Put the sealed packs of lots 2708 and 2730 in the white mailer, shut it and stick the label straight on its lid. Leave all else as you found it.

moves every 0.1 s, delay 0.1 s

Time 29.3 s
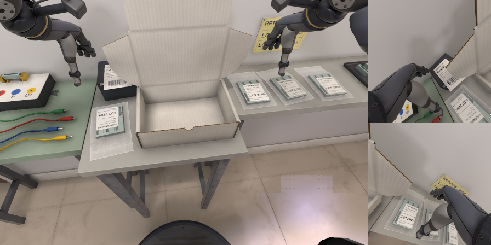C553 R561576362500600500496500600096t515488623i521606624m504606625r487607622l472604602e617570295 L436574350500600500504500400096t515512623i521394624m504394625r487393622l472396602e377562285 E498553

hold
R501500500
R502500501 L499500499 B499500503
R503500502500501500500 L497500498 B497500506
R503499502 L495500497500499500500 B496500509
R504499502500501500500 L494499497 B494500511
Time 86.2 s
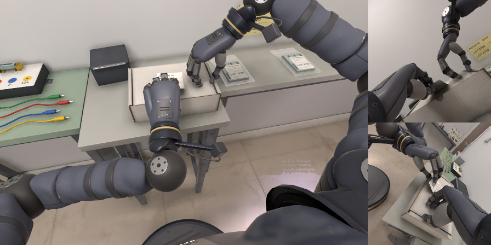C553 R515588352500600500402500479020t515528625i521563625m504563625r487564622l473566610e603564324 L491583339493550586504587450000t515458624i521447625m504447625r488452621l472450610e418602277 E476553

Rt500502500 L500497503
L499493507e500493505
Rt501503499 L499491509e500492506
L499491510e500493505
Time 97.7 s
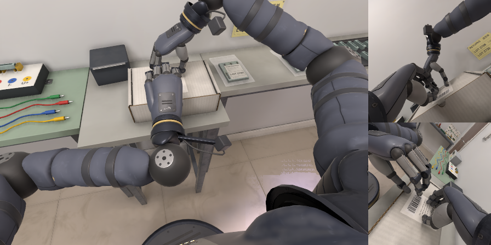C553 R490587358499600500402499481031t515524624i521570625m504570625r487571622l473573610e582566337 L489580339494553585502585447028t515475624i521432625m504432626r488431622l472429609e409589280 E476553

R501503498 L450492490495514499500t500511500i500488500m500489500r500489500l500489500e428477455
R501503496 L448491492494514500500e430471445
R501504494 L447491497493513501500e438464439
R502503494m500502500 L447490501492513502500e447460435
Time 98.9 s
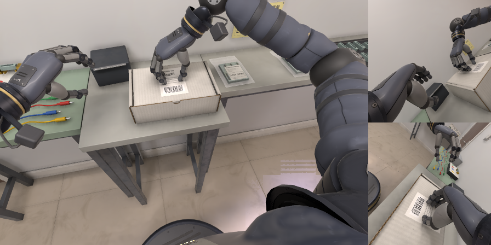C553 R491588355500600500402500481032t515523624i521571625m504571625r487571622l473573610e584567336 L442572336526571566474571434050t515486624i521420625m504421626r488420622l472418609e366558232 E476553

R501503499
R501503496
R502503492m500500501
R502504489
R503504487t501500501m501501501
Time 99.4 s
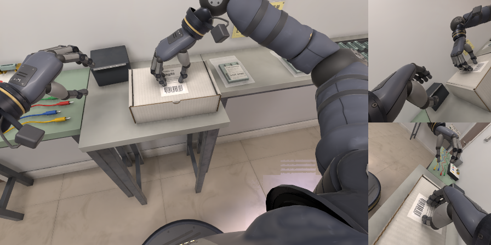C553 R492589352499600500402499481032t515523624i521571625m504570625r487571622l473573610e585567335 L442572336526571566475571434050t515486624i521420625m504421626r488420622l472418609e366559232 E476553

R503504486
R503504487
R502504489
R502504490t502499500
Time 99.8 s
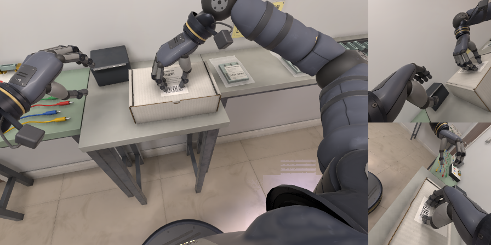C553 R493589347500600501402500481032t514523625i521571625m504570626r487571622l473573610e587567334 L443572336526571566475571434050t515486624i521420625m504421626r488420622l472418609e366559232 E476553

hold
Rm500502500
Rt502499500
Rt503499500
R500502499t503495500i500504500m500506500r500504500l500504500
R500492499t503485500i500512500m499515500r500512500l500512500
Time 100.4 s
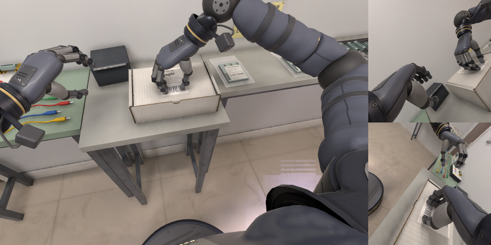C553 R493589346500600500402500481033t515523624i521571625m504571625r487572622l473573610e588567334 L443572336526571566475571434050t515486624i521420625m504421626r488420622l472418609e366559232 E476553

R503481500500501500500t502481499i500513500m499518500r500513500l500513500
R515471503500505501500t499488500m500511500
R530470506500509503500t498497500m500502500
R543477509500512504500t498502500
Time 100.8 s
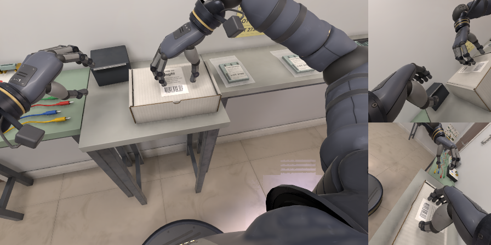C553 R499578347498600500401498488064t516507624i521584625m504587625r487584622l472586610e593563332 L443572336526571566475571434050t515486624i521420625m504421626r488420622l472418609e366558232 E476553

R551486511500515504500m500497500
R554490511500516504500
R553490511500516505500m500499500
R552490511500515504500
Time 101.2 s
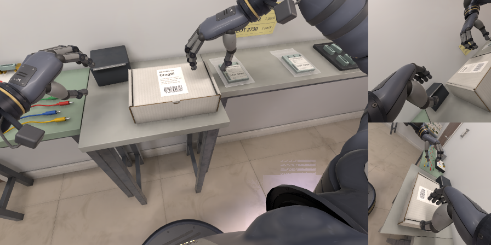C553 R521573352491600502401491511060t515509624i521584625m504584625r487585622l473586610e612559315 L442572336526571566475571434050t515486624i521420625m504421626r488420622l472418609e366559232 E476553

R550491510500515504500
R540493508500512503500
R528495506500508502500e514493476
R514498504500504501500
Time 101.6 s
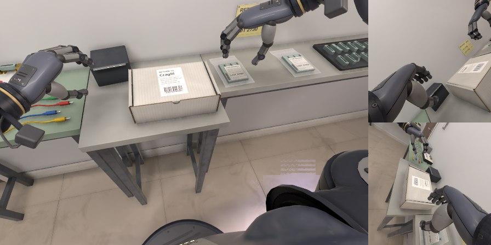C553 R538569356487599504405486528060t515509624i521584625m504584625r487585622l473586610e623553300 L442572336526570566474571434050t515486624i521420625m504421626r488420622l472418609e366558232 E476553

hold
L500500500
hold
R500500499
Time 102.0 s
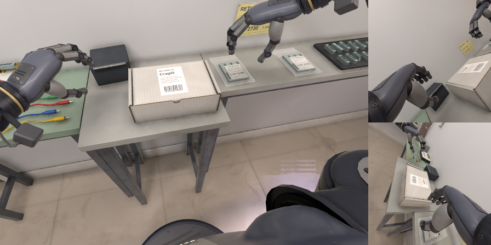C553 R539569356487599504405486529060t515509624i521584625m504584625r487585622l473586610e623552299 L443572336526571566475571434050t515486624i521420625m504421626r488420622l472418609e366558232 E476553

hold
hold
hold
hold
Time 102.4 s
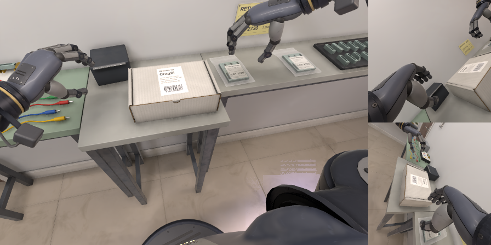C553 R540569356487599504405486529060t515509624i521584625m504584625r487585622l473586610e623552299 L443572336526571566475571434050t515486624i521420625m504421626r488420622l472418609e366558232 E476553

hold
hold
hold
hold
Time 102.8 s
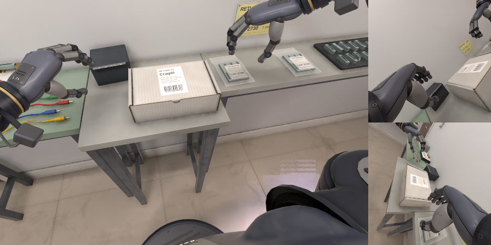C553 R540569356487599504405486529060t515509624i521584625m504584625r487585622l473586610e623552299 L443572336526571566475571434050t515486624i521420625m504421626r488420622l472418609e366558232 E476553

done
